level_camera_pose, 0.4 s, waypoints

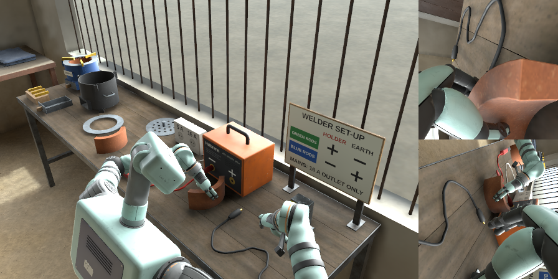R 167 809 796, 31 91 28, -67 0 74, 81, tips 13 -10 103, 18 89 104, 3 90 105. L -25 955 1159, 36 90 24, -54 -1 84, 23, tips 13 -20 104, 18 -56 106, 3 -56 105. Base. Camera 1010, -2 52 86, 100 3 0
R542702449531591528433500574081t500500500i500500500m500500500 L494739540536590524446499584023t500500500i500500500m500500500 B500500500

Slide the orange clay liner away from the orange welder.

R542702449532591528433500574081 L491739542535590527439500579019t500494500i500499500m500499500
